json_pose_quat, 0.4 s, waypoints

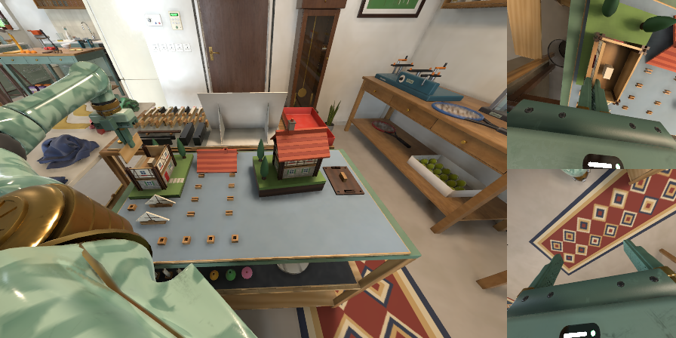R 229 -489 244, 1 -1 -100, 95 33 0, 110. L 253 723 197, 1 -1 -100, 68 -73 1, 3. Base. Head 39 42. Camera 139 53 537, 58 47 -67, 63 -77 0
{"right": {"position": [0.229, -0.489, 0.244], "rotation": [0.005, 0.581, 0.814, -0.001], "gripper": 0.110}, "left": {"position": [0.253, 0.723, 0.197], "rotation": [0.005, 0.930, 0.368, 0.001], "gripper": 0.003}, "base": [0.000, 0.000, 0.000], "head": [0.686, 0.732]}

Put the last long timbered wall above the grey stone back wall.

{"right": {"position": [0.230, -0.489, 0.244]}, "left": {"position": [0.253, 0.726, 0.190], "rotation": [0.000, 0.932, 0.364, 0.004], "gripper": 0.000}}
